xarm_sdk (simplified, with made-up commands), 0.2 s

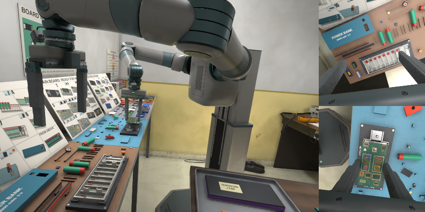R 457 -50 62, 0 0 -100, 97 -25 0, 57. L 675 403 214, -1 0 -100, -47 -88 0, 128. Base. Camera 533 894 352, -22 -95 -21, -97 21 7
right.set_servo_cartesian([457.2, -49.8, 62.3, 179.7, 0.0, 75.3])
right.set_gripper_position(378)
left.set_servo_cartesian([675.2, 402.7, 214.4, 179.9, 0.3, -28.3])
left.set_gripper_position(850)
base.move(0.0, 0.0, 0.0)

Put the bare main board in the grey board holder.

right.set_servo_cartesian([459.7, -50.7, 59.6, 180.0, -0.3, 75.3])
right.set_gripper_position(313)
base.move(0.2, -0.1, 0.0)
